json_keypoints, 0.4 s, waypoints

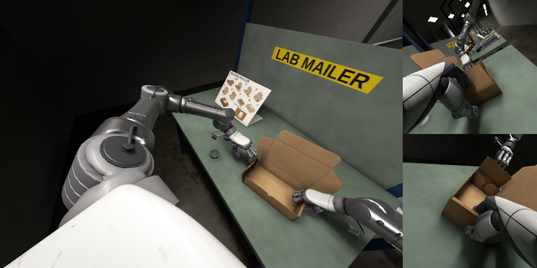R 573 -149 876, 0 0 -100, 5 100 0, 4, tips 18 49 131, 24 68 134, 6 69 134, -11 69 131. L 570 172 961, 2 -39 -92, -4 92 -39, 56, tips 13 -15 134, 25 -87 135, 6 -87 135, -11 -87 131. Base. Camera 116 56 1565, 51 48 -72, 69 -73 0
{"right": {"points": [573.1, -149.9, 996.4, 572.4, -161.3, 876.4, 573.5, -137.6, 876.5], "thumb": [18.5, 48.6, 131.4], "index": [24.4, 67.9, 134.4], "middle": [6.1, 68.9, 133.8], "ring": [-10.8, 69.3, 130.9]}, "left": {"points": [567.7, 217.9, 1071.6, 567.8, 206.6, 946.2, 571.2, 136.5, 975.6], "thumb": [12.7, -14.7, 133.8], "index": [24.5, -87.0, 135.4], "middle": [6.3, -86.8, 135.4], "ring": [-11.0, -87.2, 131.3]}, "base": [0.0, 0.0, 0.000]}

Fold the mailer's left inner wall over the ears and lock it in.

{"right": {"points": [573.0, -149.9, 996.4, 572.6, -159.6, 876.4, 573.6, -139.6, 876.5], "thumb": [20.5, 74.1, 117.4], "index": [22.6, 51.2, 128.3], "middle": [6.6, 62.1, 131.1], "ring": [-10.8, 64.1, 129.5]}, "left": {"points": [567.9, 174.2, 1066.3, 568.4, 152.4, 942.3, 571.8, 85.1, 977.4], "thumb": [13.2, -14.6, 133.9], "index": [24.5, -87.6, 135.4], "middle": [6.6, -87.3, 135.8], "ring": [-11.0, -87.4, 131.3]}}
